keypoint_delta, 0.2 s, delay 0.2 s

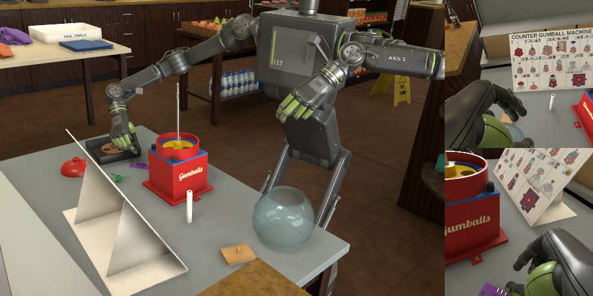R -280 641 1318, 48 88 -5, -11 0 -99, 8, tips 15 30 125, 16 62 125, 6 44 74, -10 40 66, -21 39 59. L 192 379 1035, -40 86 31, 61 0 79, 31, tips 15 -24 124, 23 -69 125, 6 -70 125, -10 -40 66, -21 -39 59. Base. Camera 722, 2 43 90, 100 -5 0

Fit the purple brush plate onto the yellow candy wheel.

R490523518500500489498500498t500500500i500501500m500500500l500500500 L500500500t500500500i500500500r500500500l500500500 B500500500
